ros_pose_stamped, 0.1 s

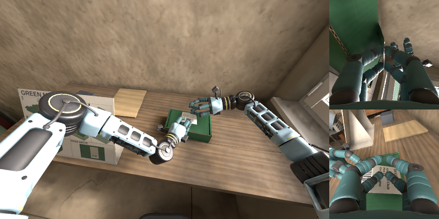R 565 -139 137, 13 93 -34, 95 -21 -21, 4, tips 19 -10 131, 19 10 131, -19 10 131, -19 -9 131. L 505 -104 107, 82 -53 -22, 21 -7 97, 0, tips 18 5 130, 19 -6 130, -19 -6 130, -19 6 130. Base. Head 0 45. Camera 136 0 561, 70 0 -71, 0 -100 0
right_pose: {position: {x: 0.5654, y: -0.1393, z: 0.1369}, orientation: {x: -0.675, y: -0.462, z: -0.390, w: 0.424}}
right_gripper: {position: 0.0039}
right_thumb: {thumb_x: 0.0187, thumb_y: -0.0103, thumb_z: 0.1312}
right_index: {index_x: 0.0186, index_y: 0.0099, index_z: 0.1314}
right_middle: {middle_x: -0.0186, middle_y: 0.0096, middle_z: 0.1310}
right_ring: {ring_x: -0.0186, ring_y: -0.0095, ring_z: 0.1309}
left_pose: {position: {x: 0.5055, y: -0.1039, z: 0.1067}, orientation: {x: 0.674, y: 0.393, z: 0.283, w: 0.558}}
left_gripper: {position: 0.0000}
left_thumb: {thumb_x: 0.0183, thumb_y: 0.0055, thumb_z: 0.1299}
left_index: {index_x: 0.0186, index_y: -0.0057, index_z: 0.1301}
left_middle: {middle_x: -0.0186, middle_y: -0.0056, middle_z: 0.1303}
left_ring: {ring_x: -0.0186, ring_y: 0.0056, ring_z: 0.1303}
base: {forward: 0.0000, left: 0.0000, turn_left: 0.000}
head: {pan: 0.001, tilt: 0.787}

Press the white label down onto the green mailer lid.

right_pose: {position: {x: 0.5675, y: -0.1312, z: 0.1219}, orientation: {x: -0.676, y: -0.461, z: -0.391, w: 0.422}}
right_gripper: {position: 0.0041}
right_thumb: {thumb_x: 0.0187, thumb_y: -0.0098, thumb_z: 0.1306}
right_index: {index_x: 0.0186, index_y: 0.0102, index_z: 0.1315}
right_middle: {middle_x: -0.0186, middle_y: 0.0103, middle_z: 0.1310}
right_ring: {ring_x: -0.0186, ring_y: -0.0098, ring_z: 0.1311}
left_pose: {position: {x: 0.5052, y: -0.1047, z: 0.1002}, orientation: {x: 0.702, y: 0.426, z: 0.242, w: 0.518}}
left_thumb: {thumb_x: 0.0182, thumb_y: -0.0025, thumb_z: 0.1262}
left_index: {index_x: 0.0186, index_y: 0.0128, index_z: 0.1194}
left_middle: {middle_x: -0.0186, middle_y: 0.0119, middle_z: 0.1204}
left_ring: {ring_x: -0.0186, ring_y: -0.0119, ring_z: 0.1205}
base: {forward: 0.0000, left: 0.0002, turn_left: 0.000}
